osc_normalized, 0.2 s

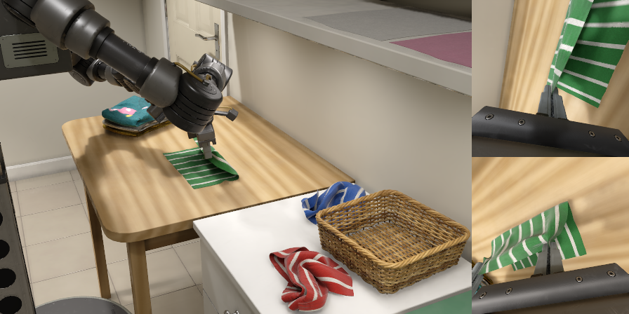R 469 -142 79, 20 27 -94, -19 -93 -30, 3. L 480 65 93, 61 -12 -78, -79 -4 -61, 2. Camera -36 -1467 691, 37 83 -40, 91 -42 -2

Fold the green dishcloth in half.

[-0.081, 0.002, -0.046, -0.054, -0.021, 0.064, 1.00, -0.091, -0.002, -0.054, -0.002, -0.045, 0.006, 0.99]
